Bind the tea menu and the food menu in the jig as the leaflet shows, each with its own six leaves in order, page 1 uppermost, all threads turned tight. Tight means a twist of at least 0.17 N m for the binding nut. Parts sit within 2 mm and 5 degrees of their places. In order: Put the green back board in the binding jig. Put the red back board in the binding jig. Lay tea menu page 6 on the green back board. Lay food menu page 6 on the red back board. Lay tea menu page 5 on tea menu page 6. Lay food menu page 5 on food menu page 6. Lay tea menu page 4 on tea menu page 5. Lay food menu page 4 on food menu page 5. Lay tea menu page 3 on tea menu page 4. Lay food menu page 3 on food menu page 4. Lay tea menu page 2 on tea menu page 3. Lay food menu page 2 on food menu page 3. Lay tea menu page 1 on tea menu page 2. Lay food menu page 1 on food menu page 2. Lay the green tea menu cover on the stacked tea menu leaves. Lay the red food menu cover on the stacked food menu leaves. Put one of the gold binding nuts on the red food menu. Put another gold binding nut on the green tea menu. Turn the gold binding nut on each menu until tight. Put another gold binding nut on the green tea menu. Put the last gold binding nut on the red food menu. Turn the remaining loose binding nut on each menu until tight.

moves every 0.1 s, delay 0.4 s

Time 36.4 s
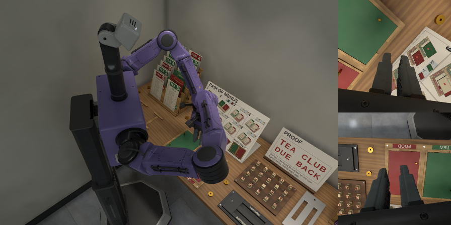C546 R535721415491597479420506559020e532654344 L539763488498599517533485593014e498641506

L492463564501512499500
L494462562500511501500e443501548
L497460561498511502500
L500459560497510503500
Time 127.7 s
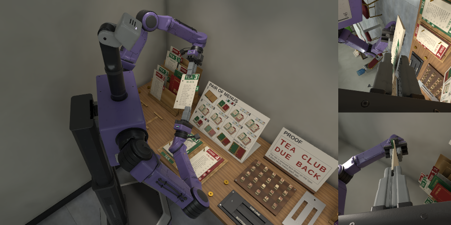C546 R527719470527448581558576530002e525724345 L530700511474553419558576531013e476631528

R484554472490514518500 L488500537525508501500
R484555474490514518500 L495505537525506497500
R483556475490514518500 L503511534525503493500
R482557476490515517500 L509515531524501490500
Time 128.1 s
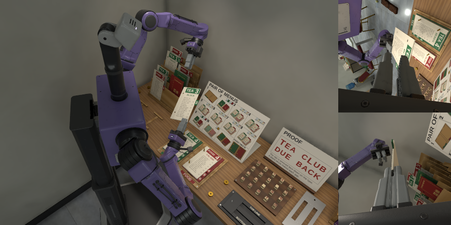C546 R523734459542460581548586518002e517728337 L526695523465563431557573538013e475630527

R482557477490515516500 L515517528523498488500
R483556480490514515500 L518518526523496486500
R487554486493509511500 L520518525522495486500
R493550492496505506500 L519517524521495486500
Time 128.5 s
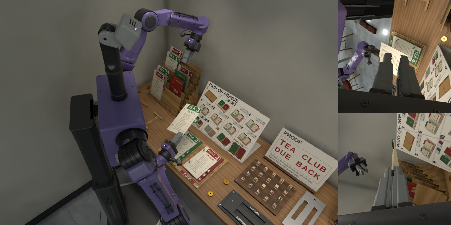C546 R517751450561479577531595502002e507734333 L524696535462579453561560552013e475627522

R497535497 L515512517515496489500
R500519499
L504502504504499497500
hold
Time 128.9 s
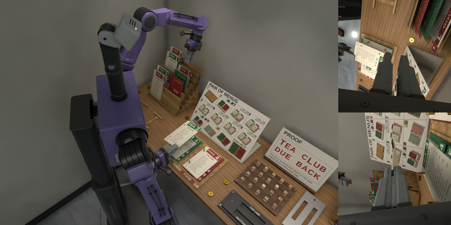C546 R512770444574498568513598489002e497739333 L529701543475593473565537566013e474624517

hold
hold
R500501501 L483512509501501502500
R500503501500500499500 L466523519502502504500e494498504
